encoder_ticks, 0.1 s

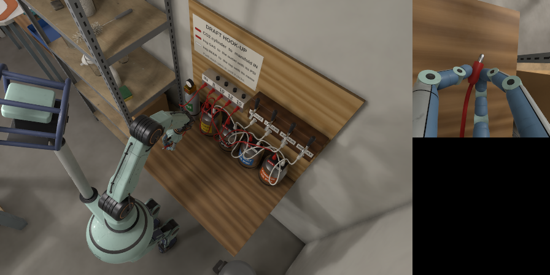R joints -9 31 99 20 66 -69, 373 147 93, -44 28 -86, 43 90 7, 6, tips 0 -23 145, 5 1 147, -4 2 146. Torso joints 227. Base. Camera 4 -505 1444, 36 33 -87, 68 -74 0
1949,2401,3180,2279,2794,1259,6,0,-23,145,5,1,147,-4,2,146,227,0,0,2048

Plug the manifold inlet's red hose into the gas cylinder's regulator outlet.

1945,2366,3206,2368,2749,1403,37,0,5,129,-33,-18,108,32,-18,109,227,0,0,2048
